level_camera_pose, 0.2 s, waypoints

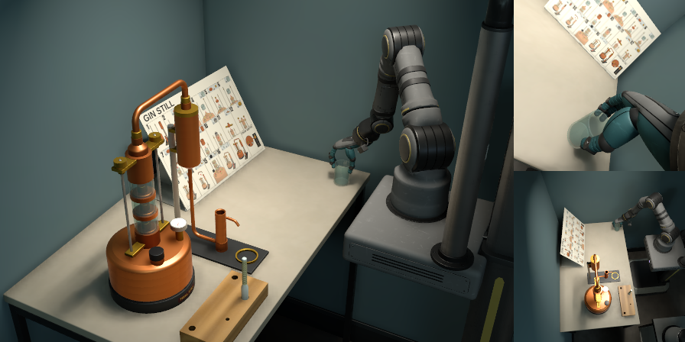R 254 1045 1711, -1 100 -1, -78 0 62, 41, tips 13 11 105, 18 65 106, 3 65 106. Base. Camera 1841, 0 53 85, 100 0 0
R564761678499600499422500562041t500500500i500500500m500500500 B500500500

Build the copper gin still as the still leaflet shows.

R564761678500600500422500562028t500501499i500497500m500498499 B500500499
